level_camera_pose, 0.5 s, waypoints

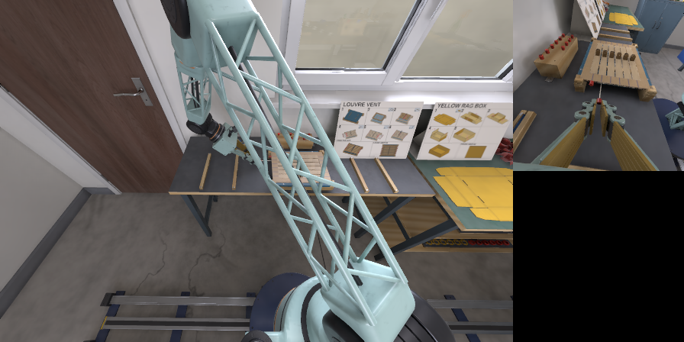R -3 662 626, 70 71 0, 0 0 -100, 11. Base. Head 0 50. Camera 707, 0 77 64, 100 0 0
R499665406570571500500500400011 B500500500 E500500

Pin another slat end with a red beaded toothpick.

R503665406570571500500500400000
